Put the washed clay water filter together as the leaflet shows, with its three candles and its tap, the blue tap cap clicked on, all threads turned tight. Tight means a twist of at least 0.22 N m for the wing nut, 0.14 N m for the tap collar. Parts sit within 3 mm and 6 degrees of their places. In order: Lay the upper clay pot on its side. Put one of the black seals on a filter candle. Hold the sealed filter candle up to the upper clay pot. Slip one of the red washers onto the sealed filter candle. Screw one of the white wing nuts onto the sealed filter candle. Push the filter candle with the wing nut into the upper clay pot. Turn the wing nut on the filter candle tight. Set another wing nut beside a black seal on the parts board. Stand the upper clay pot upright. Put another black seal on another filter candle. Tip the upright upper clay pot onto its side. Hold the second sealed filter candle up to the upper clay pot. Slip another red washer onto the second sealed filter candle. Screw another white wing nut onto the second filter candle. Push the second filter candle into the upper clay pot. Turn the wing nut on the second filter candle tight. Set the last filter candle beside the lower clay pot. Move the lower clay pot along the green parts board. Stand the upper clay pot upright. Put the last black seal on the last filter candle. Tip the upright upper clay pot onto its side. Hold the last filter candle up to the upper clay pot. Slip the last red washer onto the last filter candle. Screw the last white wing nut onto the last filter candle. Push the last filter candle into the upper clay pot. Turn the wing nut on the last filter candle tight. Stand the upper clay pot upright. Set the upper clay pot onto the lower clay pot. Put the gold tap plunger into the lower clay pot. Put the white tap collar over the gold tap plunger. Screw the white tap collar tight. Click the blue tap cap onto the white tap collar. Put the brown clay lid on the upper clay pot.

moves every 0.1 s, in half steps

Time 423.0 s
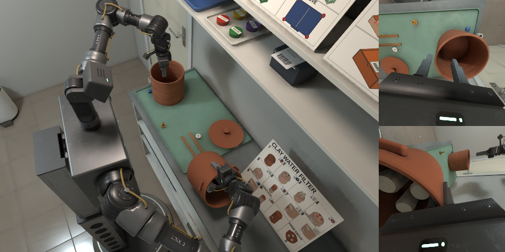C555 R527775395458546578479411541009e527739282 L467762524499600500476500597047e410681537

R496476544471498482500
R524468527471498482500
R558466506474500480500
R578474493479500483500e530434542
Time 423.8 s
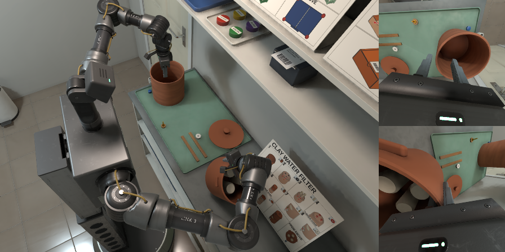C555 R542778399468580550455440567008e540722305 L468762524499600500476500597047e410681537

R454520538475478484500
R449512532477476483500e516474583
R448520525479476483500e513466576
R449520519482476483500e508454570 Le500502500
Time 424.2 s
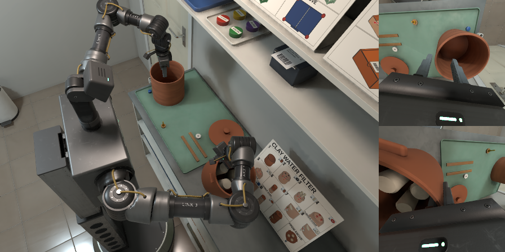C555 R532784405473591530438459567008e543718322 L468762524499600500476500597047e410681537

R449522512482474483500e506452566
R446524509482472483500e498456570
R446526506483474481500e496460571
R448528505483476481500e493476573
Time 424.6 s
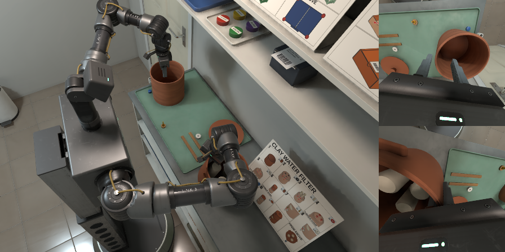C555 R522791406484598514422479559008e542709336 L468762524499600500476500597047e410681537

R447532503484478479500e489484577
R450534503484482479500e483480583
R459528506487488483500e481482577
R470520508490494487500
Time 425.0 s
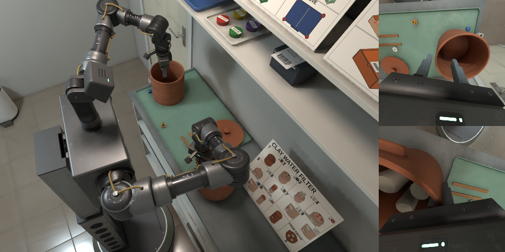C555 R514799407499600501415498552008e539706354 L468762524499600500476500597047e410681537

R484506505495496494500
R491498502499498498500
hold
hold
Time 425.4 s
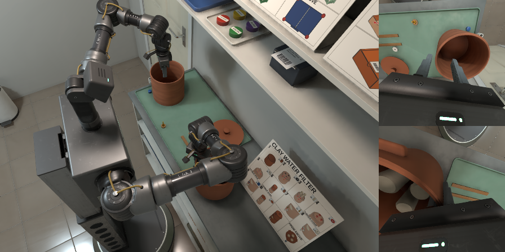C555 R513800407500600501414500551009e538706358 L468762524499600500476500597047e410681537

hold
hold
R499502498500500500517 L497498500500500500481
hold
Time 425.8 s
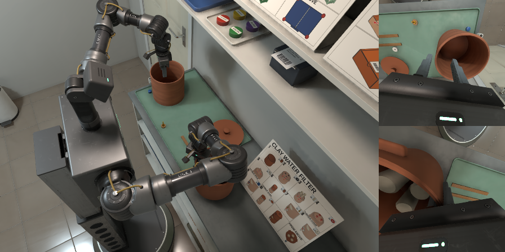C555 R513800408500600500414500551016e538707358 L467762524499600500476500597047e410681537

hold
hold
L502500499
hold
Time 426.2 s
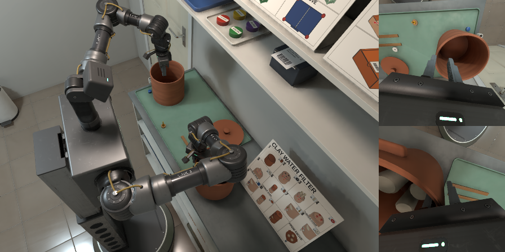C555 R513800407500600500414500551026e538707358 L467762524499600500476500597028e410681537

R499486498 L511502484499504498500
R497458500e496452501 L527504459496508495500
R500424500e492416496 L548506428495514491500
R502398499e487402490 L563508401493520488500
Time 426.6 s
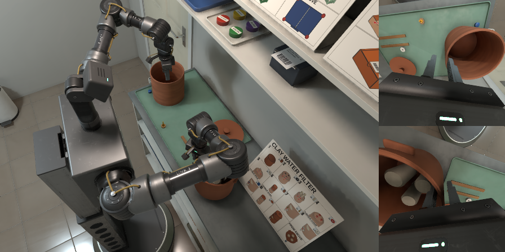C555 R512790408501600501414500551026e537698358 L474763514503600498483503598028e415680536

R500398490499484498500e485408484 L573510386493524485500e573486477
R502416473494458495500e479404486 L579510379493526485500e582488472
R505448458491434492500e479420486 L579508379492524483500e584492468
R507470447488422491500e485442481 L576508379492524483500e584498465
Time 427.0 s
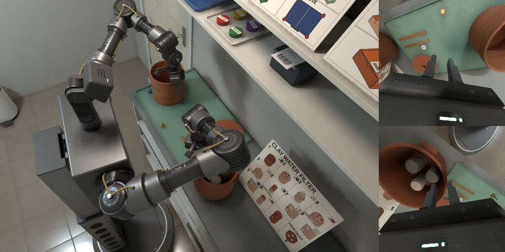C555 R513776403504600498404505528026e533680355 L488765494511599493498507600028e431678531

R508484441487416493500e493464478 L577504380494524482500e585498460
R508488438484416492500e495472476 L579502379495526481500e587496453
R508486435482416493500e493472478 L576500379495524481500e585500447
R507482434481416495500e492470476 L576498379495524481500e583502441
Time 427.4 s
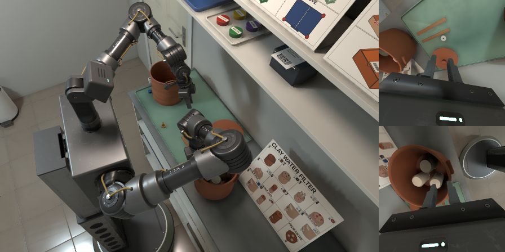C555 R515772389514599493408510462026e532674350 L505766467522596486518510598028e449678521

R507480437479416496500e489464479 L577496377495524481500e584504435
R506482442478418497500e479454489 L576496379497524480500e580506431
R508496451479428499500e485468497 L574498380499524478500e577508426
R510514464483446498500 L575500381499524478500e573512421
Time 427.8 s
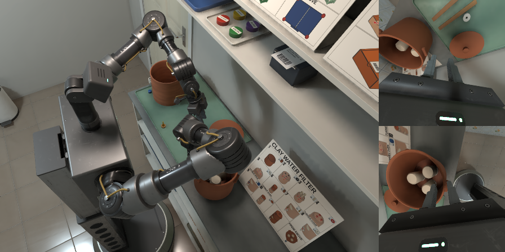C555 R517770378521597488440503420026e529666347 L520765443532593480536507593028e465679507

R509524478490468500500 L577508383499522478500e569520419
R507524490494486499500 L581520385499522478500e567530416
R505514496 L574532403500520480500
L559542432501514484500
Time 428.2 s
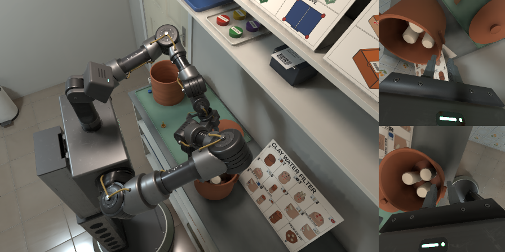C555 R518774376523596487449500414026e530669348 L536770422540588475549502587028e479684491

L538542464500508490500
L519530485
L510516497
hold
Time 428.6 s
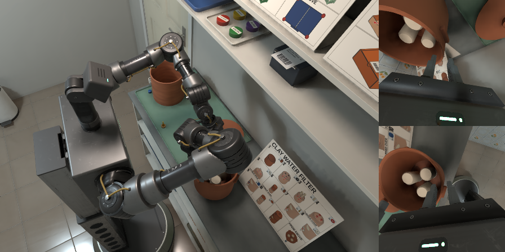C555 R518774376523596487449500414026e530669348 L540776419542587474551501586028e483690487

hold
hold
hold
hold
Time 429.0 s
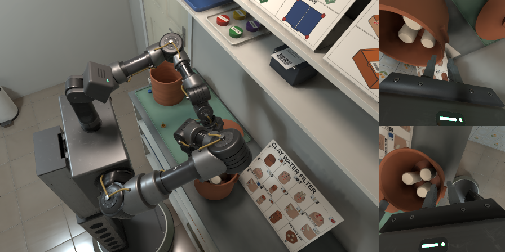C555 R518774376523596487448500414026e530669348 L540776419542587474551501586028e483691487

R508526497500498500503 L512522496500498500500
R515552493500496500500 L524546492
R520570490 L533564484500498500500e523546467
R521574489 L537566482
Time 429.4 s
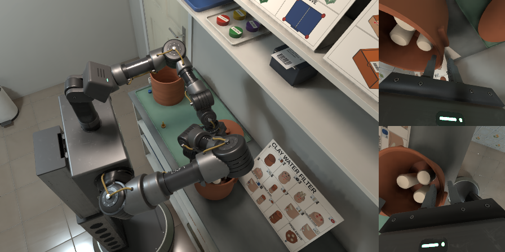C555 R521784375523596487450500413029e534677348 L545785417543587474550501586028e486696483

R517566489 L529560482
R511552491 L520546487
R505528496 L511524491
R500510500 L502508496
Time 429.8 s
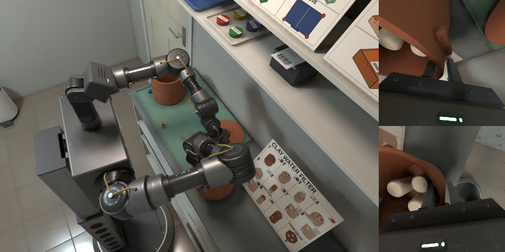C555 R523793373523596487450500413029e537687348 L549793414543587474550501586028e489704479

hold
hold
hold
R500500500500500500472 L500500500500500500472
hold
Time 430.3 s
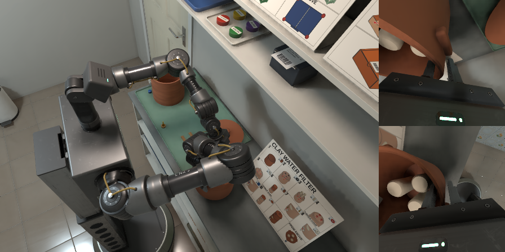C555 R523794374523596487450500413029e537688348 L549793414543587474550501586025e489704479

hold
hold
hold
hold
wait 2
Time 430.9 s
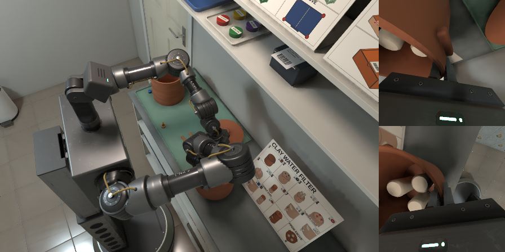C555 R523794374523596487450500413009e537688348 L548793414543587475550500587010e489704478

R499482498 L501484502
R499466498 L501466502
R500442500e486444485 L501440502500500500500
R494424499e481430482 L497420502
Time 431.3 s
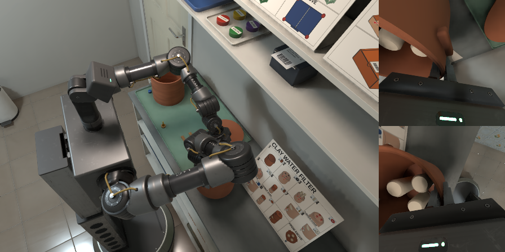C555 R524788374521597487450499413009e536683347 L549788414542587475550501587010e488701479

R492414499e477424477 L493412500e488436504
R487404500e475426474 L488404501e487436503
R489400499e469422473 L491400502e481434505
R489402499e465420471 L491402502e478434504
